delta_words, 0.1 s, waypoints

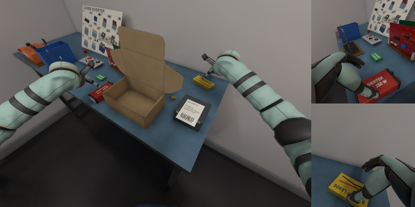R 277 388 541, -27 88 38, 76 -5 65, 70, tips 13 -2 104, 18 80 105, 3 81 105. L -298 368 452, 33 84 43, 80 0 -60, 70, tips 13 2 105, 18 -80 106, 4 -81 105. Base. Camera 462, -1 76 65, 100 1 0

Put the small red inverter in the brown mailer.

R down 1 tipaway 0 close 1t500500500m500500500 L right 2 down 16 away 4 ccw 1 open 1t500500500i500500500m500500500 B500499501
